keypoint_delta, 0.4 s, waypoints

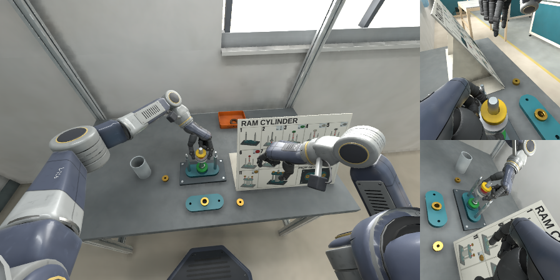R 193 456 254, 0 100 0, -77 0 64, 37, tips 15 11 124, 15 83 126, 6 43 74, -10 40 66, -21 39 60. L -33 526 356, 0 84 -54, -100 0 -1, 28, tips 14 -16 124, 15 -74 125, 6 -45 63, -10 -43 56, -22 -42 51. Base. Head -5 50. Camera 648, 0 77 64, 100 0 0

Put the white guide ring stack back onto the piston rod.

R500500500503500497497501503t500500500m500500500r500500500l500500500 L499548500516500501486500501t501486498i502514497m500500500r500500500l500500500 B500500500
